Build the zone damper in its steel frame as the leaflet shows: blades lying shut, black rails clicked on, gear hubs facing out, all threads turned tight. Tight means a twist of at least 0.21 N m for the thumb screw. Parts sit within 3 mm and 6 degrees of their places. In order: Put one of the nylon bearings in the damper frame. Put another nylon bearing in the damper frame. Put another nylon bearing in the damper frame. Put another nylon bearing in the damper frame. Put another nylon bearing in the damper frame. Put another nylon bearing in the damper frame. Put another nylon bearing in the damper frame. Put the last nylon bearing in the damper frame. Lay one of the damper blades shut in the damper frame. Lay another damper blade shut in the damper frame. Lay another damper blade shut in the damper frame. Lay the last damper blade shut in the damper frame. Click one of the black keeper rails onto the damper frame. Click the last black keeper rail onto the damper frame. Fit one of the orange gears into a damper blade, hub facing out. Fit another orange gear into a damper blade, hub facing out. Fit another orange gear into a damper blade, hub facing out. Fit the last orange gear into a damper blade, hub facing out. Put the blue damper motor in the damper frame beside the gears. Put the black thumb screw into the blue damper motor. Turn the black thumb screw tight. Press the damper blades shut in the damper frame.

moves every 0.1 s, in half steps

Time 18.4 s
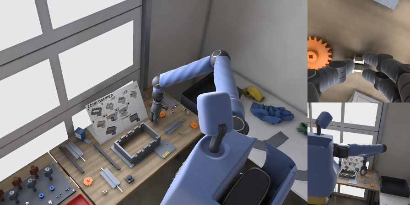C546 R524924621500600500456500410013t500481677i515517679m485516679e610772609

Rt500507497i500495498m500496498
Rt500512495i500493497m500493497
R500488491500496500500t500512495i500492497m500492497e506508499
R499458474500486500500t500512495i500491496m500492497e523506498
R501434453500472500500e530490497
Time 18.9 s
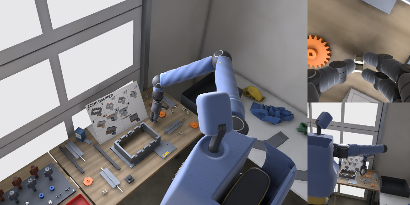C546 R523919618500600500462500408011t500483676i515516678m485516678e613773609

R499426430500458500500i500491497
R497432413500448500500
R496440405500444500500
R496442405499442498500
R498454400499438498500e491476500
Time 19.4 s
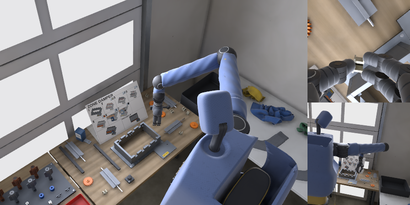C546 R523902596500600501509501400011t500483676i515516678m485515678e618766608

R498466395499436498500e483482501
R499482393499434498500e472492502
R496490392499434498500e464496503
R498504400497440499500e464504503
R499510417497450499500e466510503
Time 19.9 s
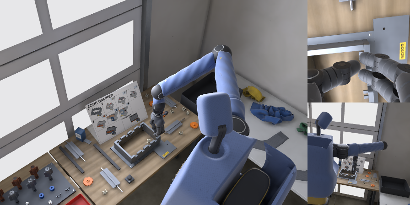C546 R523900570500600500561500421000t500493672i515509675m485509675e610763609

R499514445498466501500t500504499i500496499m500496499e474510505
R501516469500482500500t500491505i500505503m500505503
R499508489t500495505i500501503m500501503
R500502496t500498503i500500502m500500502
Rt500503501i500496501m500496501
